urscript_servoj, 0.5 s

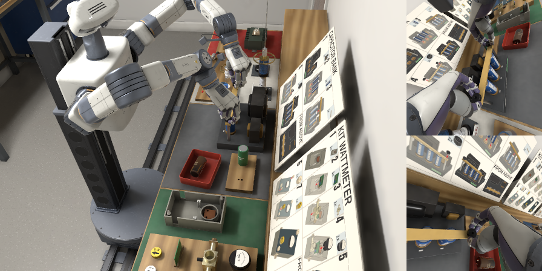R joints 134 21 -120 110 89 -77 110, 523 -83 144, 0 1 -100, 89 -46 0, 16, tips 14 30 124, 24 61 125, 5 61 125, -10 42 56, -22 42 51. L joints 118 49 -105 109 104 -54 8, 523 120 144, 0 1 -100, -62 78 1, 17, tips 14 -29 124, 24 -61 125, 6 -61 124, -10 -43 56, -22 -42 51. Torso joints 547. Base. Camera 673 -1025 986, -18 70 -69, 98 19 -7
servoj([2.3383, 0.3668, -2.1026, 1.9245, 1.5575, -1.3485, 1.9115]) # right
rq_move(213) # right
set_thumb([0.014, 0.030, 0.124]) # right
set_index([0.024, 0.061, 0.125]) # right
set_middle([0.005, 0.061, 0.125]) # right
set_ring([-0.010, 0.042, 0.056]) # right
set_little([-0.022, 0.042, 0.051]) # right
servoj([2.0522, 0.8544, -1.8354, 1.9006, 1.8169, -0.9385, 0.1331]) # left
rq_move(211) # left
set_thumb([0.014, -0.029, 0.124]) # left
set_index([0.024, -0.061, 0.125]) # left
set_middle([0.006, -0.061, 0.124]) # left
set_ring([-0.010, -0.043, 0.056]) # left
set_little([-0.022, -0.042, 0.051]) # left
set_torso([0.547])
set_base([0.000, 0.000, 0.0000])

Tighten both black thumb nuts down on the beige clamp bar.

servoj([2.2788, 0.1528, -2.1183, 1.6327, 1.8605, -1.6948, 2.4166]) # right
rq_move(252) # right
set_thumb([0.018, 0.046, 0.119]) # right
set_index([0.022, 0.052, 0.122]) # right
set_middle([0.005, 0.054, 0.122]) # right
set_ring([-0.011, 0.042, 0.056]) # right
set_little([-0.021, 0.041, 0.051]) # right
servoj([1.7322, 0.7663, -1.4660, 1.6083, 2.1411, -1.3135, -0.7677]) # left
rq_move(252) # left
set_thumb([0.016, -0.045, 0.119]) # left
set_index([0.022, -0.053, 0.122]) # left
set_middle([0.005, -0.056, 0.123]) # left
set_little([-0.021, -0.042, 0.051]) # left
set_base([0.000, 0.000, -0.0001])
